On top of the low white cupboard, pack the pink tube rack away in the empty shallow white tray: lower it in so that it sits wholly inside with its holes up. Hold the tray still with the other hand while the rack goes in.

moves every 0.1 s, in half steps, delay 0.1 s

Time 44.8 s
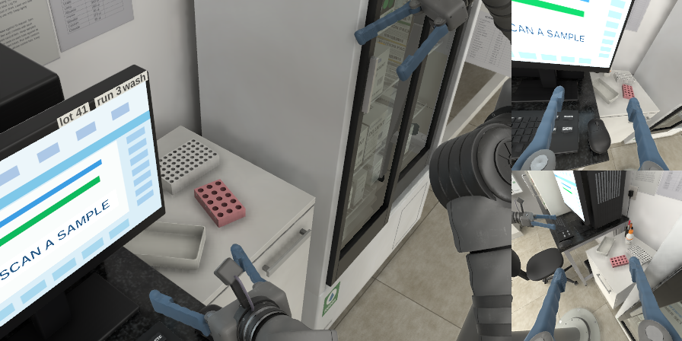C542 R559640486423553466458497591124e663659545 L479673382447538576581495559124e587685319

hold
R498502499 L501502502
R497506497 L500506508498500499500
R489522489499502498500 L501520527495504497500
R478540479499506498500 L499536550490506494500
R464566466501508496500 L502560581485510490500
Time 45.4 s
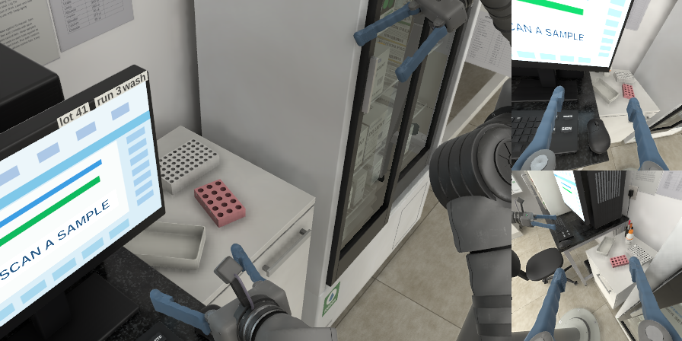C542 R558642485423553466458497591124e662660544 L479674383448539576581495558124e587685319

R450586456501512496500 L502578605479512485500
R441600450501512496500e444570453 L506590625474514482500
R434608448501514496500e440580442 L506594633469512479500
R430610451501516496500e443582435 L506594635465510479500
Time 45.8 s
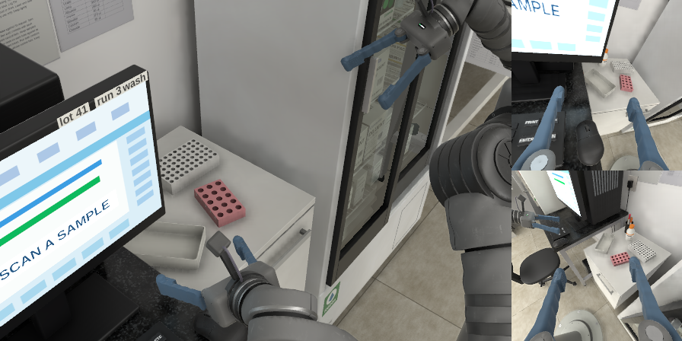C542 R551654479422555470463498593124e655668540 L479686399456550574584495553124e578684317

R428610451501516496500e447578430 L508592635463508477500e335474512
R426612456499516496500e453576426 L507588631460502476500e312468533
R424612459499516496500e458574422 L506580625456492475500
R421612462499516498500e463570419 L496570611456478475500
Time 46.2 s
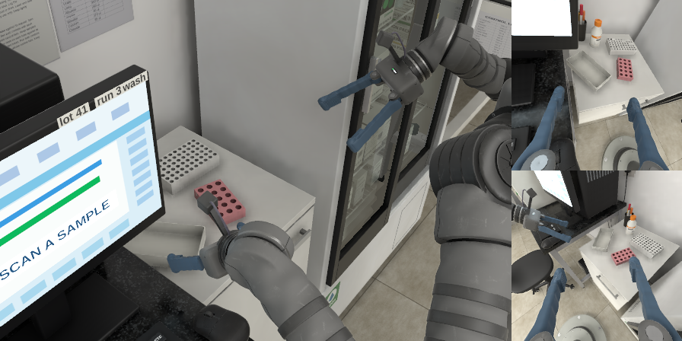C542 R539673471422558477471499596124e646681528 L481702422468570564586494550124e553680318

R421612464499514498500e467564418 L487560595458462476500
R424606467500514500500 L476548571466452480500
R430598472500512500500 L470538550473450485500e359418597
R436592472501510502500 L464532535482452488500e395430587
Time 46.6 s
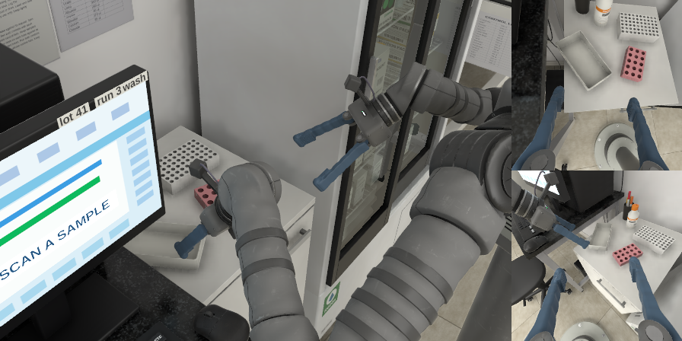C542 R526692464421559484480500598124e640692515 L479713440470587540576496565124e517668333

R439590473501508502500 L460534528487450491500
R439592473499508502500 L455536531492448492500e451506584
R438594471499508504500 L454540536494448493500e459516590
R438600470499506504500 L450544543496446495500e455500593
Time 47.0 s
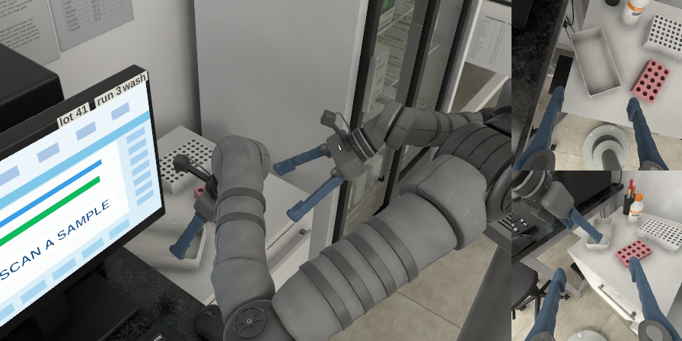C542 R516705460420559487484500599124e636698505 L474718445467591524556499583124e502661348

R440600469499506504500 L447546542497448497500e457486591
R446592471499504504500 L447544540499450498500e463484583
R458572476 L455538533500460500500e473490568
R475548484 L471526523501474502500e484496546
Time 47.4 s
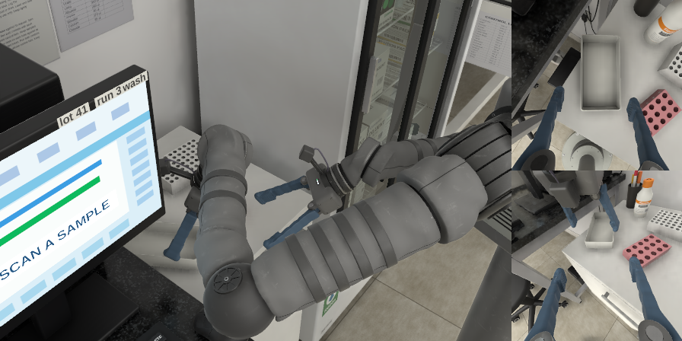C542 R505723454418557490488500599124e633701495 L464726452464593509524500597124e495661363

R486524494499502502500 L485514513501486502500
R495510497 L493506506
hold
R500502500500500500500
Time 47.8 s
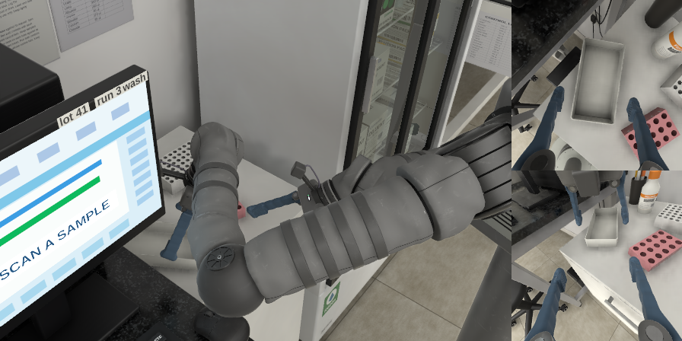C542 R501729452417555491489500599124e631702491 L460729455463593504513500599124e493661370

hold
hold
L502508499
L501518498
L501536498
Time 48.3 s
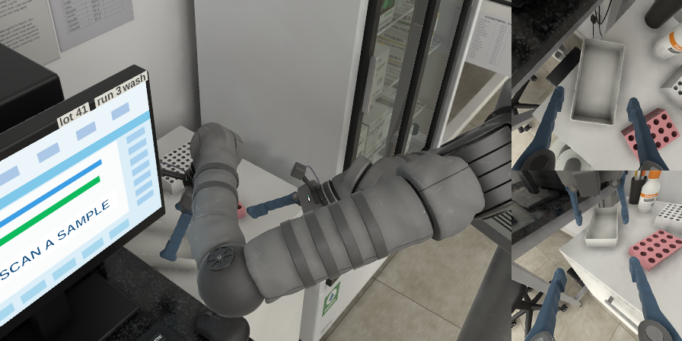C542 R501729452417555491489500599124e631702491 L460730455463593505512500599124e493661370

L501548498e503512503
L502550499e504510505
L500540500
L500524500
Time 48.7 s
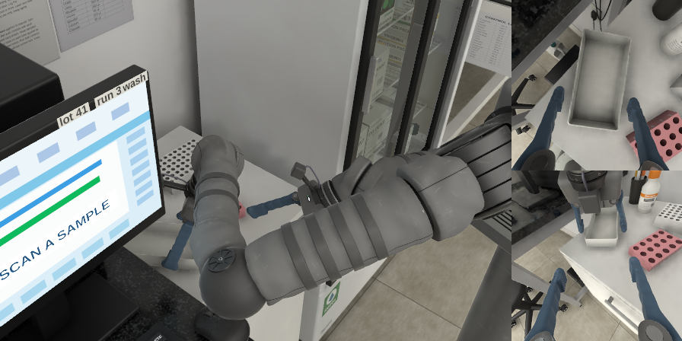C542 R501729452417555491489500599124e631702491 L460738455463593504512500599124e494663370

L500512500
hold
hold
L500500500
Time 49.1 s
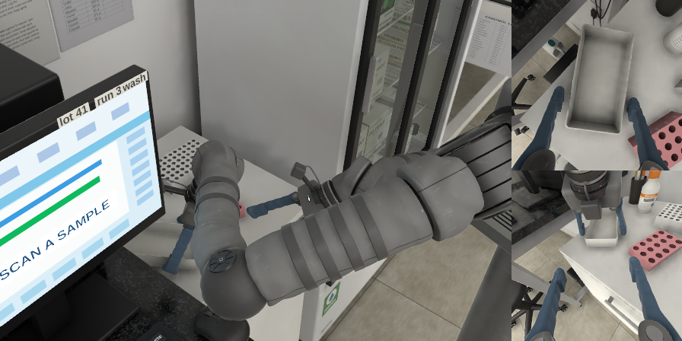C542 R501729452417555491489500599124e631702491 L460740455463593505512500599124e494664370

hold
L500500500500500500472
hold
hold
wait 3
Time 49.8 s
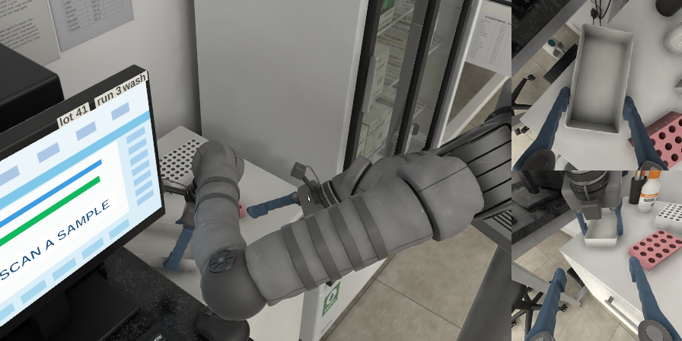C542 R501729452417555491489500599124e631702491 L460740455463593505512500599103e494664370

L502500499500498500500
L506500500500496500492e495492505
L517500502500488500500e491484511
L530500502500480500500e487476520
L542500503500474500500e485474527
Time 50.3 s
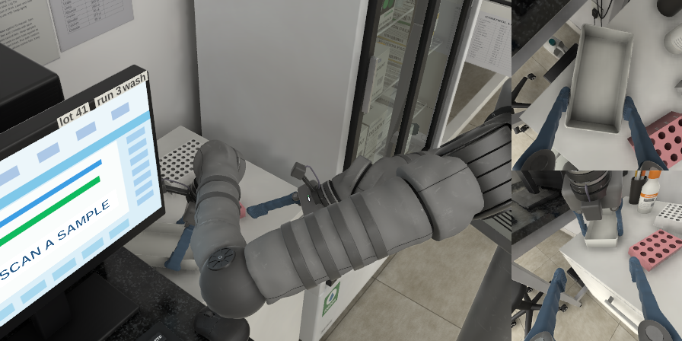C542 R501729452417555491489500599124e631702491 L461740455462593504510500600103e494663371

L547500504500470500500e484474531
L542500503500474500500e488478530
L532500502499480498500e490486524
L519500501499488498500e495492514
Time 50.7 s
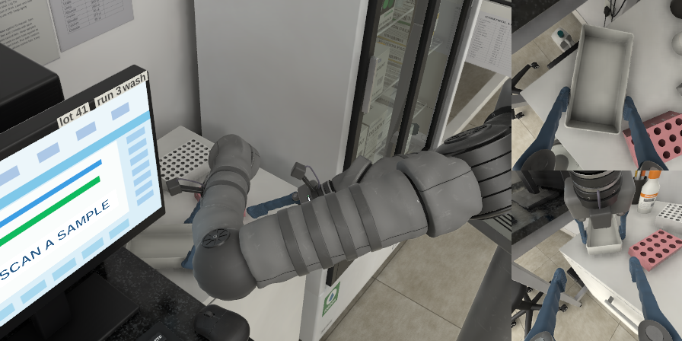C542 R501729452417555491489500599124e631702491 L468740455462592498494500600103e491659376

hold
hold
L502500499500498500500
hold
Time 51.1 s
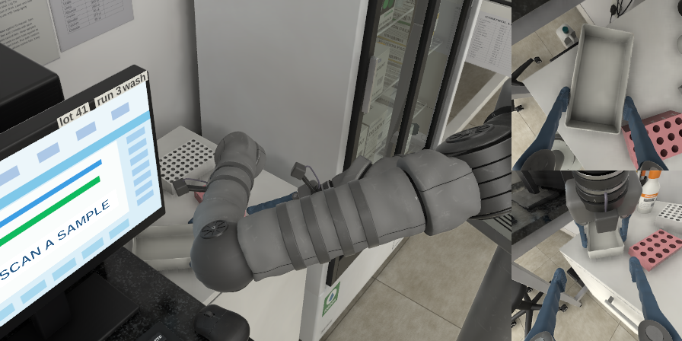C542 R501729452417555491489500599124e631702491 L470740456463593496489500599103e491658378

hold
L500500500500500500521
hold
hold
